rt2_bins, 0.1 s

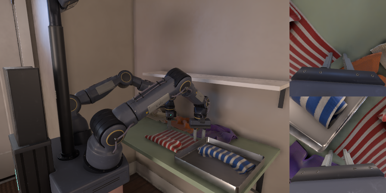R 627 -230 15, 0 0 -100, -71 70 0, 34. L 630 1 15, 0 0 -100, 70 71 0, 33. Base. Camera -248 -771 489, 64 74 -22, 76 -65 -1

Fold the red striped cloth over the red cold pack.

0 128 128 127 128 128 128 177 128 128 127 128 128 128 178 128 128 128
